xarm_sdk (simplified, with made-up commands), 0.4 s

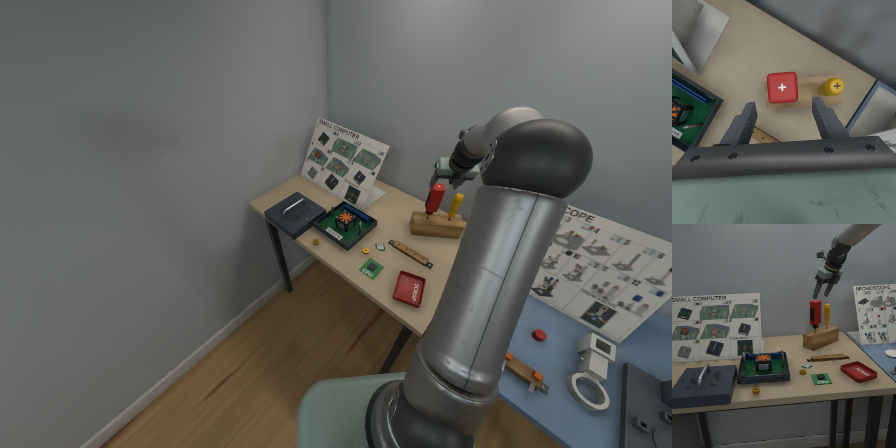R 636 -271 256, 42 -8 -90, -19 -98 -1, 66. Head -5 46. Camera 12 143 740, 69 -6 -72, -8 -100 0
arm.set_servo_cartesian([635.7, -270.9, 256.3, -179.7, -25.3, -11.4])
arm.set_gripper_position(513)
head.move(-4.6, 45.9)

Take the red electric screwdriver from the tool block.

arm.set_servo_cartesian([639.2, -271.8, 247.4, -179.7, -25.1, -11.4])
